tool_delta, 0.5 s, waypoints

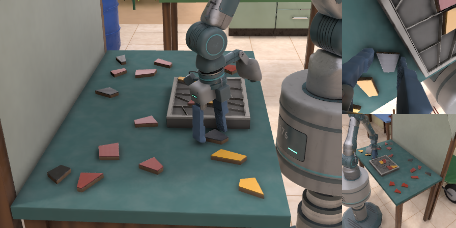R 114 579 1068, 16 98 11, 80 -19 56, 59. Base. Camera 604, -1 45 89, 100 2 0

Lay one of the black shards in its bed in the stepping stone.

R500498508 B500500500
